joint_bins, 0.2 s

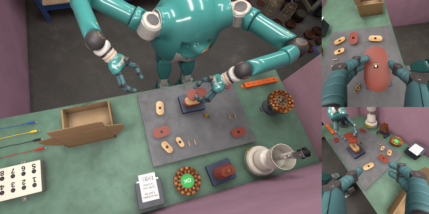R joints 101 143 -72 128 -31 55 -142, 347 -352 262, 54 54 -65, 76 -64 11, 59, tips 0 -39 145, 12 37 147, -12 38 146. L joints 109 57 -72 115 -72 48 -109, 409 -67 160, -1 -67 -74, -99 13 -10, 46, tips 0 37 145, 12 -21 145, -12 -32 147. Torso joints 438. Base. Camera 742 -404 1062, -31 15 -94, 23 97 8

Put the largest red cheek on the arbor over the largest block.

128 128 128 128 128 128 128 120 128 128 128 128 128 128 128 128 128 126 127 126 127 126 128 127 64 128 128 128 128 128 128 128 128 128 128 128 128 128
